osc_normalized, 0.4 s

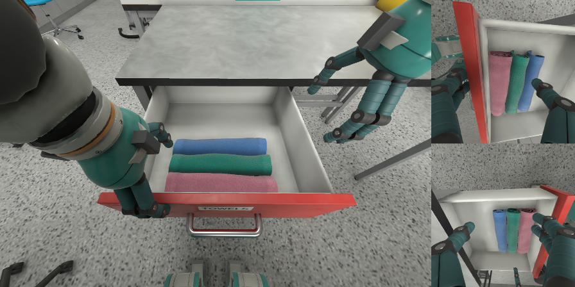R 382 -199 836, 6 16 -99, -100 0 -6, 99, tips 0 -59 146, 12 58 146, -12 58 147. L 287 95 774, 15 -11 -98, 99 0 15, 104, tips 0 59 146, 12 -62 146, -12 -62 146. Base. Head 0 56. Camera 179 0 1026, 56 0 -83, 0 -100 0

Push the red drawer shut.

[0.000, 0.000, 0.000, 0.000, 0.000, 0.000, -0.58, 0.000, 0.000, 0.000, 0.000, 0.000, 0.000, 0.000, 0.000, 0.000, 0.183, -0.002, 0.045, -0.002, -0.208, -0.004, -0.41, 0.000, 0.000, 0.000, 0.000, 0.015, 0.002, 0.000, 0.009, 0.001, 0.000, 0.000, 0.000, 0.000, 0.000]
